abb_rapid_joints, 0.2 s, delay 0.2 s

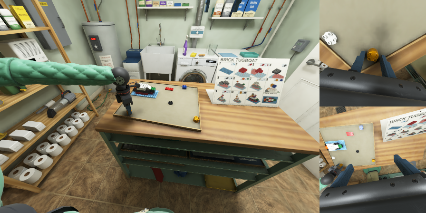R joints 130 36 -101 81 -60 107 -133, 788 -207 488, 0 0 -100, 0 -100 0, 110. L joints 108 57 -110 129 94 -80 13, 595 228 42, 0 0 -100, -84 -55 0, 41. Torso joints 561. Camera 147 8 469, 75 6 -65, 8 -100 0
T_ROB_R: MoveAbsJ [129.7,35.9,-101.1,81.4,-60.3,106.9,-133.2], vmax, fine, tool0;
T_ROB_R: g_MoveTo 110.0;
T_ROB_L: MoveAbsJ [108.1,57.0,-110.4,129.0,94.2,-79.8,13.0], vmax, fine, tool0;
T_ROB_L: g_MoveTo 41.4;
Set_torso [560.8];

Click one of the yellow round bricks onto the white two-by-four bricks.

T_ROB_L: MoveAbsJ [107.5,57.0,-110.6,129.1,93.3,-79.4,13.4], vmax, fine, tool0;
